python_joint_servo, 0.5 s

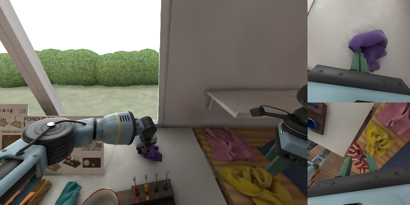R joints 137 75 -94 126 106 -101 6, 370 -344 278, 0 1 -100, 72 -69 -1, 42. L joints 112 9 -108 72 82 -74 90, 581 53 54, 16 12 -98, 41 -91 -4, 2. Torso joints 429. Base. Head 0 29. Camera 193 0 576, 88 0 -48, 0 -100 0
right.servo_j([2.396, 1.305, -1.637, 2.194, 1.854, -1.765, 0.111])
right.gripper.move(0.042)
left.servo_j([1.954, 0.159, -1.885, 1.263, 1.433, -1.292, 1.575])
left.gripper.move(0.002)
torso.move(0.429)
base.move(0.000, 0.000, 0.000)
head.move(0.000, 0.499)

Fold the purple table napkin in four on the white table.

left.servo_j([1.975, 0.168, -1.869, 1.283, 1.443, -1.316, 1.576])
left.gripper.move(0.030)
head.move(0.003, 0.500)
